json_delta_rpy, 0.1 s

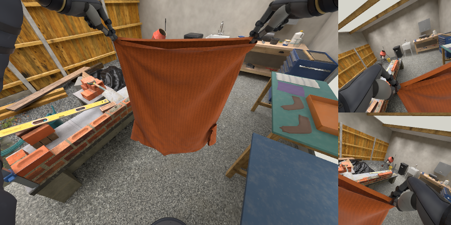R 600 -230 1562, 32 34 -88, 94 1 34, 0, tips 13 42 125, 23 48 125, 7 52 126, -10 43 56, -22 42 51. L 599 236 1562, 32 -34 -88, -94 0 -34, 0, tips 12 -43 124, 22 -44 123, 7 -54 125, -10 -43 56, -22 -42 51. Base. Head 4 43. Camera 134 9 1653, 72 5 -69, 7 -100 0

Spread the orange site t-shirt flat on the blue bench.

{"right": {"position": {"x": -0.2, "y": -0.6, "z": -0.1}, "rotation": {"roll": 0.0, "pitch": 0.0, "yaw": -0.3}}, "left": {"position": {"x": 0.8, "y": -0.4, "z": 0.2}}, "base": {"forward": -0.5, "left": 0.0, "turn_left": -2.2}}
